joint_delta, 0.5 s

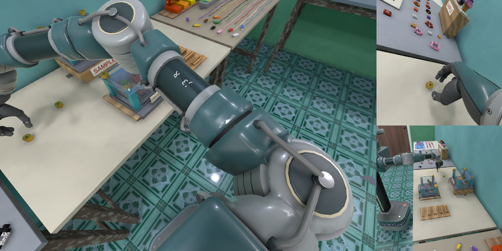R joints 100 2 -110 54 131 -48 -36, 633 172 53, -1 1 -100, 25 97 0, 33, tips 15 23 124, 24 71 126, 7 71 125, -10 40 66, -21 39 60. Torso joints 526. Base. Head -41 57. Camera 108 -47 454, 41 -36 -84, -65 -76 0

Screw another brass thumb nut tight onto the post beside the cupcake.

R489494480508504529498499t500501500i501500500m500500500r500500499l500500500 T502 B500500500
